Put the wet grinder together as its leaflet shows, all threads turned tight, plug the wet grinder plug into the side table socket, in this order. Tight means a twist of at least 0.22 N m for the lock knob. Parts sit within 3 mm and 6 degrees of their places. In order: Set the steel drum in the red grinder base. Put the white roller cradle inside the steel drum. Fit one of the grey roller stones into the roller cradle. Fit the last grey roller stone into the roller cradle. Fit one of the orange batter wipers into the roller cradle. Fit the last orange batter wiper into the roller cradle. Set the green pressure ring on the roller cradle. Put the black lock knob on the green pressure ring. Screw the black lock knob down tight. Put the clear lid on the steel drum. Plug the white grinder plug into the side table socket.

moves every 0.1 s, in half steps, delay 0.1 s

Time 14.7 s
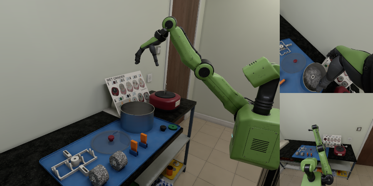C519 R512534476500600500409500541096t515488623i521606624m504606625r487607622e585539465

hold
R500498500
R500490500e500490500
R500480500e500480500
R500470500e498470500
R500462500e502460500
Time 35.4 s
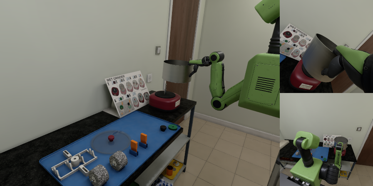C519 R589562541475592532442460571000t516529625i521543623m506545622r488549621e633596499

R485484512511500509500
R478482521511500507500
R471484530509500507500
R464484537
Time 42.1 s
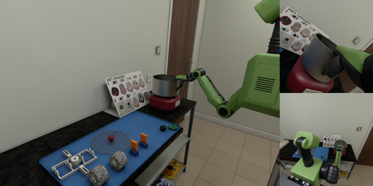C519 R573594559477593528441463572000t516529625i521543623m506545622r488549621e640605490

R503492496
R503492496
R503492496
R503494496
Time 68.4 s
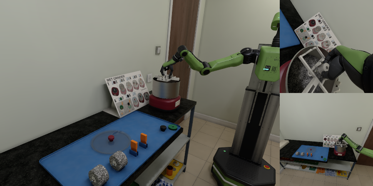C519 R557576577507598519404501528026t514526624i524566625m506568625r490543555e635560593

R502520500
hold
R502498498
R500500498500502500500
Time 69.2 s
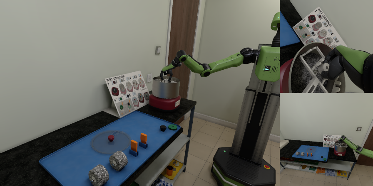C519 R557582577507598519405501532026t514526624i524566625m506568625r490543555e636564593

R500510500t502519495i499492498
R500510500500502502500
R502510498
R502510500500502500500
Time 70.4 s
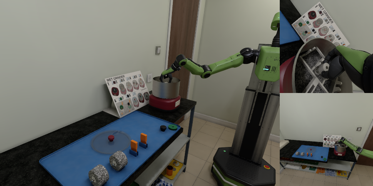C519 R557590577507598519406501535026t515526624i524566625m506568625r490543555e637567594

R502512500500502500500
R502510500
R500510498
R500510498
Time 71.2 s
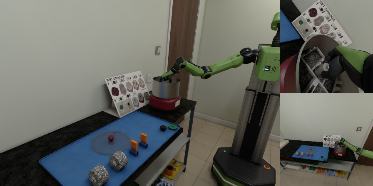C519 R557595577508598519407501536026t515526624i524566625m506568625r490543555e638569594

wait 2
R502500498t502516496i499493498m500491497
Rt501507499i500497500m500496499
R502492498t500499500i500501500m500501500
R502484498t500498500i500502500m500502500
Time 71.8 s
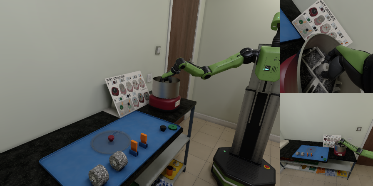C519 R557596577508598519407500536026t515526624i524566625m506568625r490543555e638569594

R502478498t500497500i500503500m500503500
R502470500500498500500t500501500i500499500m500499500
R500444500500496500500t500497500i500503500m500502500
R500418502500492500500t500489500i500512500m500511500r500498504
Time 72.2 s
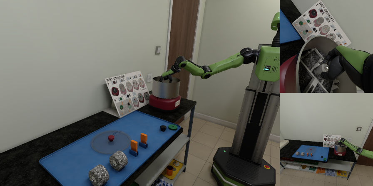C519 R557592576508598519406501535032t514523624i524569625m506571625r490543555e638568594

R504404503500492502500t500480500i500521500m500520500r500499505
R512406503498494502500t500475500i500525500m501525500r500500506
R529426490495502505500t501479500m501519500r500499506
R544450479493510505500i500512500
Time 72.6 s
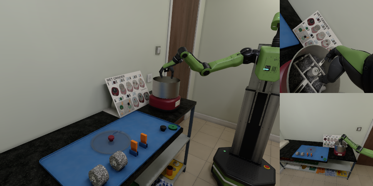C519 R558573577505598518405500530069t514505625i524589626m506590626r490542560e635561593

R536478481494508503500r500498504
R515492492498504500500
Rr500500501
hold
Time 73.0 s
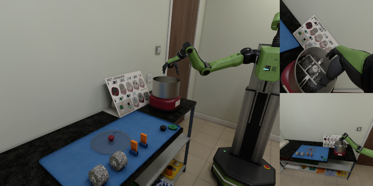C519 R564567573504599515406498534093t515493624i524601626m507600626r490540566e635561593

R500502500500500500500
hold
B502500500
B508500498
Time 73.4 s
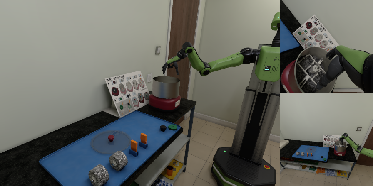C519 R564567574504599515406498535093t515493625i524601626m507600626r490540566e635561593

B517500497
B528500495
B537500493
B545500491
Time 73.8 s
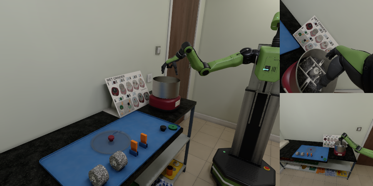C519 R560567570504599514406498535093t515493625i524601626m507600626r490540566e631561589

B552499489
B559499488
B565499488
B569499489
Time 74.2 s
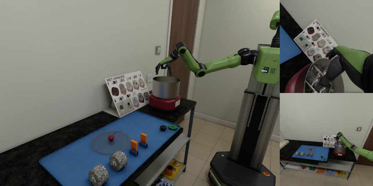C519 R549567561504599514407498538093t515493625i524601626m507600626r490540566e619561576

B571499487
B572499487
B572499487
B570499487
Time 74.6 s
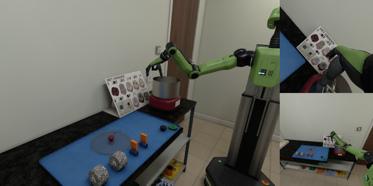C519 R528567544505599514409498542093t515493625i524601626m507600626r490540566e600561558

B567499488
B564499489
B559500490
B552500491
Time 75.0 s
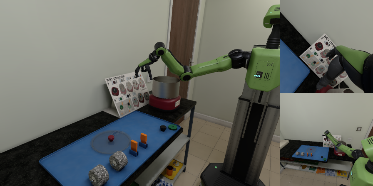C519 R509567530505599514411498545093t515493625i524601626m507600626r490540566e582561542

B544500491
B536500492
B527500494
B517500496
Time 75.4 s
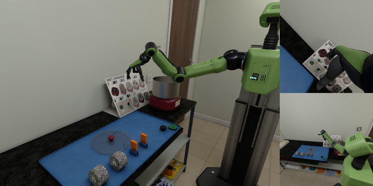C519 R496567521506599514412498547093t515493625i524601626m507600626r490540566e569561531

B508500499
B507500506
B515500516
B528501529
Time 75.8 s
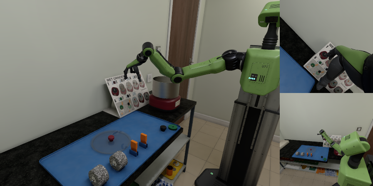C519 R492567518506599514412498547093t515493625i524601626m507600626r490540566e565561528

R495504489 B540501541
R494506487 B551502550
R499502492 B559503557
B564504564
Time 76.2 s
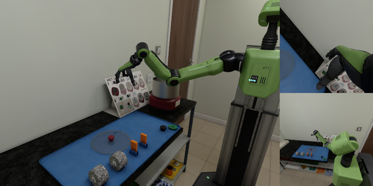C519 R481567485504599514407499538093t515493625i524601626m507600626r490540566e553561503

B567504566
B567504565
B565504563
B560503559
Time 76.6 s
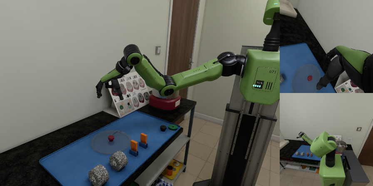C519 R470567425501599515402499519093t515493625i524601626m507600626r490540566e537561456

B552503551
B543502542
B531501530
R501496506 B519501517
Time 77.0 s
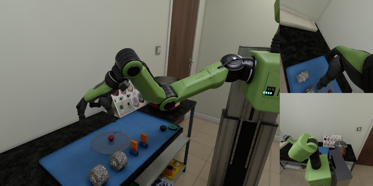C519 R469567375499599515400499504093t515493625i524601626m507600626r490540566e531561416

hold
R499496508
hold
hold
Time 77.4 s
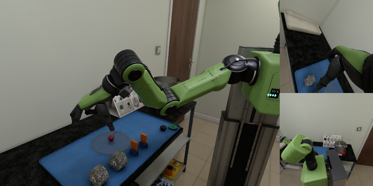C519 R470567366499599515400498501093t515493625i524601626m507600626r490540566e530561408

R501500496
hold
hold
hold
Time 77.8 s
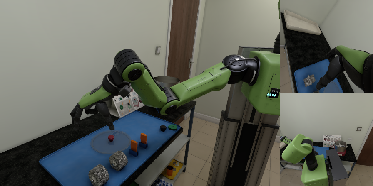C519 R470567365499599515400498501093t515493625i524601626m507600626r490540566e530561408

hold
hold
R491534511501514494500
R483568526503528488500
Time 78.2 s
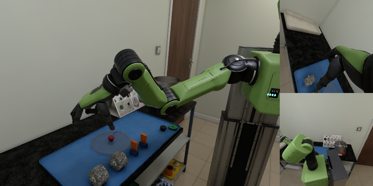C519 R470567366499599515400498501093t515493625i524601626m507600626r490540566e530561408

R480586533502534486500
R482588530503534488500
R485588528501534488500
R489586526499536490500
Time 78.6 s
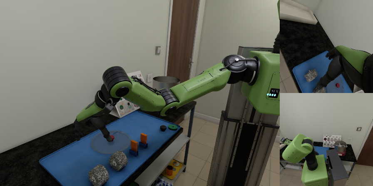C519 R466583371511598515403508523093t515493625i524601626m507601626r490540566e530563409

R489586524497536494500
R489588522496534497500
R487588522496534499500
R489580522494532501500
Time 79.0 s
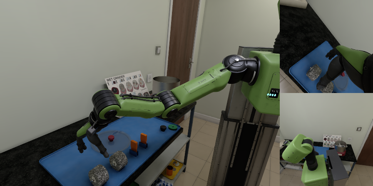C519 R464601376520597509412514546093t515493625i524601626m507601626r490540566e531565409

R494550513496522502500
hold
R502500500
hold
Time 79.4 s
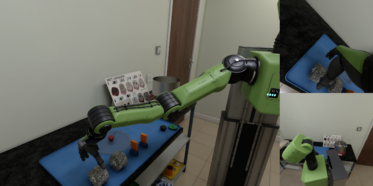C519 R463613379521598503421515560093t515493625i524601626m507601626r490540566e532566408

hold
hold
R504522501502498502500
R508546503504498503500
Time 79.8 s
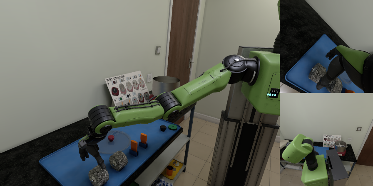C519 R463613379521598504421514559093t515493625i524601626m507601626r490540566e532566408

R512558503
R510556503502500504500
R508544503
R506532501
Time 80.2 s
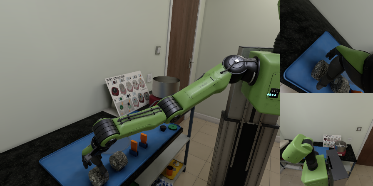C519 R465624380518598506420511559093t515493625i524601626m507601626r490540566e534572409

R504518501
R504512500
hold
hold
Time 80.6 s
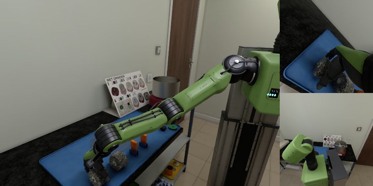C519 R466628380518598506420511559093t515493625i524601626m507601626r490540566e535574409

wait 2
Rt500503500i500497500m500497500
Rt500504500i500496500m500496500
Rt500504500i500496500m500496500
Rt500504500i500497500m500496500
Rt500504500i500496500m500496500
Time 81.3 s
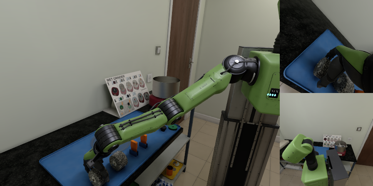C519 R466628380518598506420511559085t515497625i524597626m506597626r490540566e536574409

Rt499504500m500496500
Rt499503500i500497500m500495500
Rt500503500i500497500m500495500
Rt500503500i500497500m500495500
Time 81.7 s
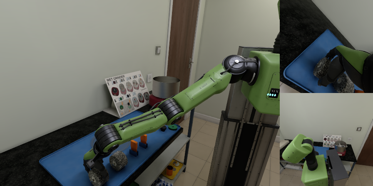C519 R466628380518598506420511559077t515501625i524593626m506593626r490540566e536574409

Rt500503500i500497500m500495500
Rt500503500i500497500m500495500
R500500500t500503500i500497500m500500499
Rt500498500i500497500m500501500
Rt500507500m500496499
Rt501527498i499488500m500486498r500500498
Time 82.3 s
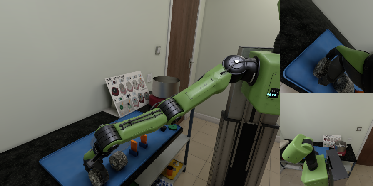C519 R466628380518598506420511559069t515504625i524588626m506588625r490540566e536574409

Rt503545491i498478498m499477495r500500497
Rt504550487i498475497m499475494
Rt504550486i498474496m499474493r500500497
Rr500500497
Ri498473496
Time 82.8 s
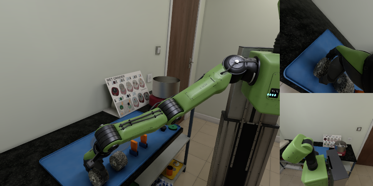C519 R466628380518598506420511559064t515508625i524587626m506586625r490540563e536574409

Rr500501497
hold
R500494502
R502490502r500501497
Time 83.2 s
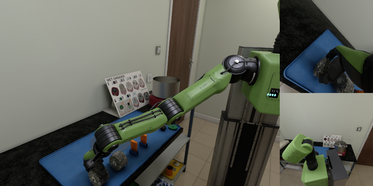C519 R466628380518598506420511559064t515508625i524587626m506586625r490541559e536574409

R500484500500500502500
R502476498
R505454493502494500500
R508428485504488498500
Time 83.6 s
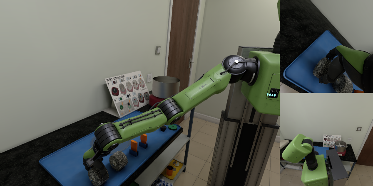C519 R466626380518598507420510559064t515508625i524587626m506586625r490542556e535574410

R511412476503480496500
R514412470503474496500
R516412468501472496500
R516412468500472498500
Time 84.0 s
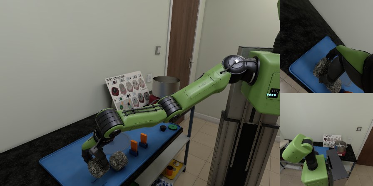C519 R468611376519598511413511548064t515508625i524587626m506586625r490542556e534571410

R516412468500470500500
R514414468498470502500
R514412468497472504500
R514420470497474504500
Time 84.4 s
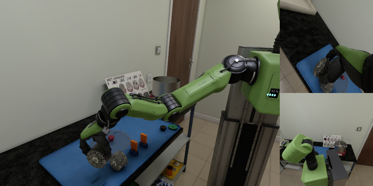C519 R470593369516598514405511528064t515508625i524587626m506586625r490542556e533568408

R510448481496484502500
R505478491498494500500
R502496500
hold
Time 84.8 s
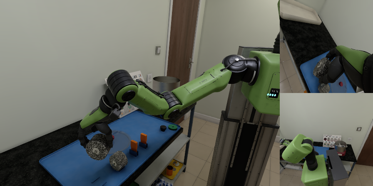C519 R472583365512598514402510516064t515508625i524587626m506586625r490542556e532565406

hold
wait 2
R504494501
hold
hold
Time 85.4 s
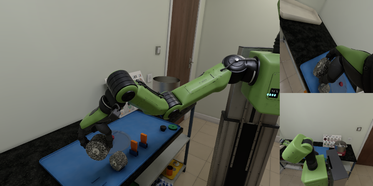C519 R472583365512598514402510516064t515508625i524587626m506586625r490542556e532565406

hold
R502492502
R502482502e500486502
R502466502e500470500
R502450502e498458500
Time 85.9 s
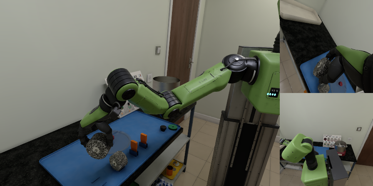C519 R472581365512598514402510516064t515508625i524587626m506586625r490542556e532564406

R502444502e498454500
R502450500e500456500
R502454500e500456500
R502454500e500456500
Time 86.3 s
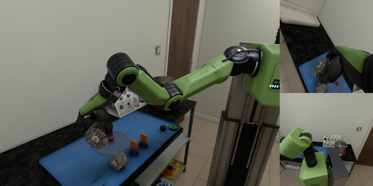C519 R472571365512598514402510516064t515508625i524587626m506586625r490542556e532555406

R502452500e500456500
R502452502t503549486i498474496m500474494r500501500e500456500
R502454502e500458500
R502458502e500460502
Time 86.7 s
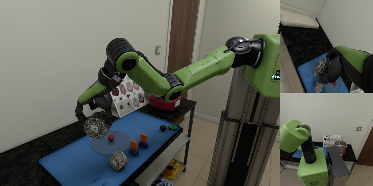C519 R472562365512598514402510516064t515508625i524587626m506586625r490543556e532546406

R502470500e502466502
hold
hold
hold
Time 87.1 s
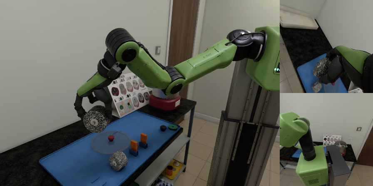C519 R472557365512598514402510516064t515508625i524586626m507586625r490543556e532540406

hold
hold
B499500499
B491500492
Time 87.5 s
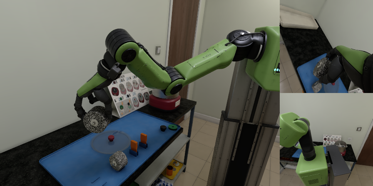C519 R472557365512598514402510516064t515508625i524586626m507586625r490543556e532540406

B478500481
R501492512500500500500 B464501472
R502488518 B453501466
R506488513 B444501459
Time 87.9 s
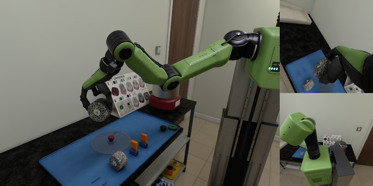C519 R470558389514598514403510524064t515507625i524586626m507586625r490543556e533540422

R506492503 B438502453
B436502448
R502494504 B437502448
B442501452
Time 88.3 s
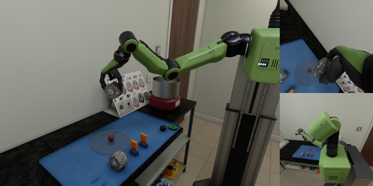C519 R475557441515598511408510538064t515507625i524586626m507586625r490543556e541540463

B450501457
R503496492 B461500466
B474499477
R501500490 B487499489
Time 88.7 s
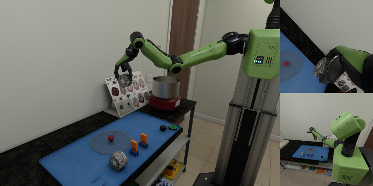C519 R484557481516598509413510549064t514508625i524586626m507586625r490543556e553540496

R501500490 B494499494
B490499495
B480499493
B469499491
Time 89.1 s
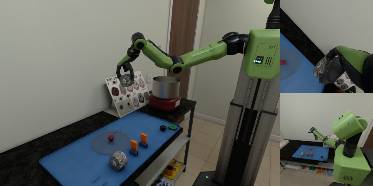C519 R485558484517598510414510550064t514508625i524586626m507586625r490543556e556540502

B461500489
B453500488
B446500488
B439500487
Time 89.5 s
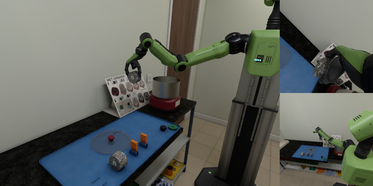C519 R495557503517598509415510552064t514508625i524586626m507586625r490543556e566540518

B434500484
B431500483
B429501482
B428501482
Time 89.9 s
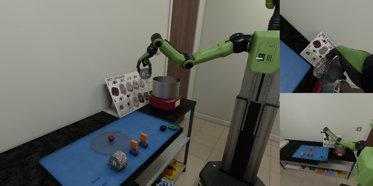C519 R515557534517598508417510556064t514508625i524586626m507586625r490543556e584540543

Rt505550486m499474493 B428501484
B430500485
B434501485
B438501485
